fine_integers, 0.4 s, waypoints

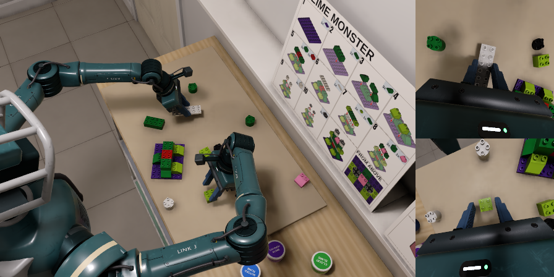R 449 -173 59, -37 21 -91, 49 87 1, 44. L 628 81 60, 30 -30 -91, -69 -72 1, 31. Base. Camera 2 -597 1242, 41 38 -83, 65 -76 -4
44913,-17262,5887,-6889,-26268,-1627,4436,62764,8124,5974,27018,-10852,5963,3063,0,0,0

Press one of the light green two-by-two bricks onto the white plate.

44915,-17250,5895,-6890,-26272,-1625,4436,58087,6535,8023,22656,-17012,5016,1837,5,-2,1
